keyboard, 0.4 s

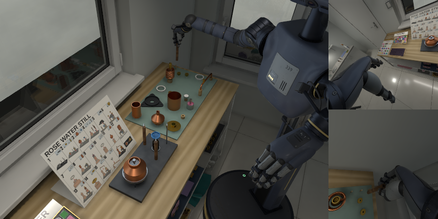R 98 851 1588, 0 100 1, -48 -1 88, 6, tips 15 34 124, 24 54 126, 6 56 125, -10 41 57, -22 40 52. L 280 556 410, 0 100 0, 94 0 33, 96, tips 15 12 123, 21 -106 124, 4 -106 125, -13 -107 122, -28 -104 102. Base. Camera 1077, 1 66 75, 100 -2 0

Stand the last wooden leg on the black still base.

R> r18 s94 q12 x6 thumb 0 1 0 middle -1 -1 -1 ring 0 1 -1 little 0 1 -1
